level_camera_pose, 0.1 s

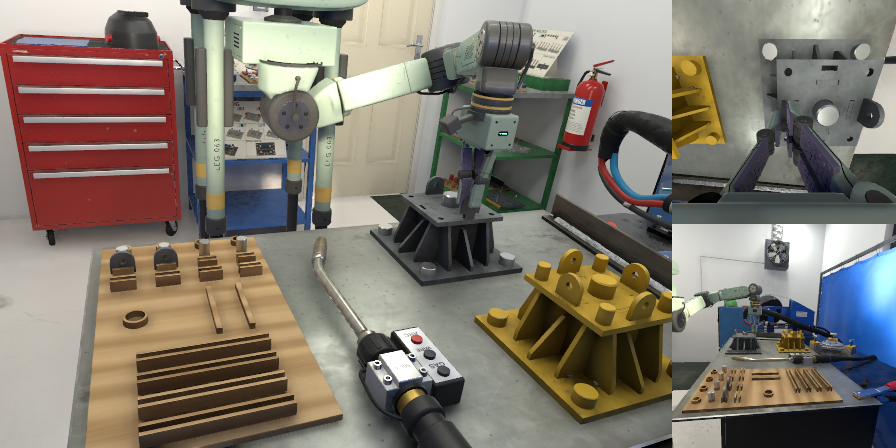R 257 286 804, 0 100 1, -35 -1 93, 5. Base. Camera 432, 3 40 91, 100 -8 0
R564572451500600501465499593005 B500500500

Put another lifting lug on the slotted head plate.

R564573451500600501465499594000
